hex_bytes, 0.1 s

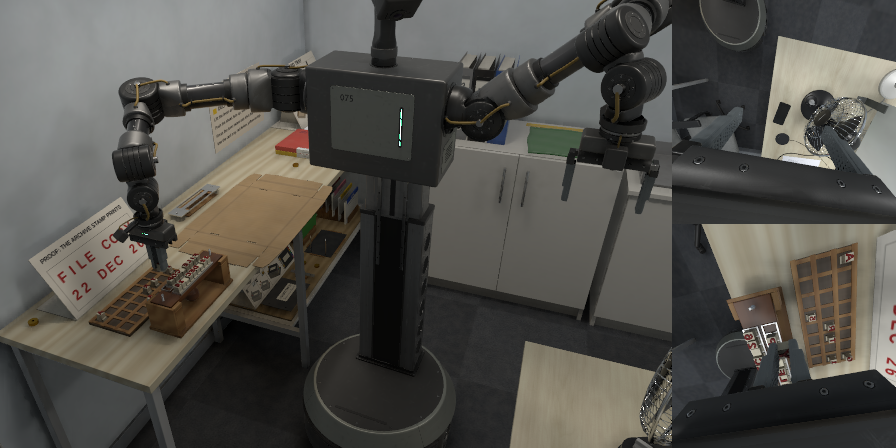R -470 812 1140, 0 100 0, -93 0 37, 15. L 465 475 845, 0 100 0, 91 0 -41, 110. Base. Camera 976, -1 52 85, 100 2 0

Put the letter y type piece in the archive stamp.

82A7C8868800800800ED8800800800800800800000800800800
